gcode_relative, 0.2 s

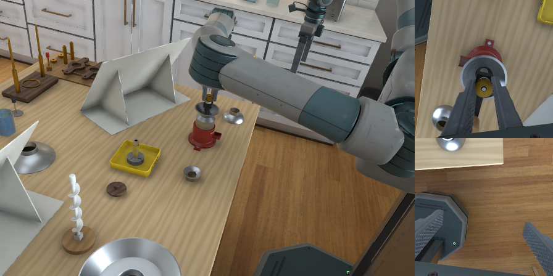R 418 -369 258, 0 0 -100, 0 -100 0, 128. L 622 -23 187, -1 1 -100, 83 56 0, 25. Base. Camera 218 970 791, 29 -76 -59, -88 -45 14

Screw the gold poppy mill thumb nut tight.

T2 G91 G1 X0.0 Y0.0 Z0.0 A0.0 B0.0 C0.0 S0.1
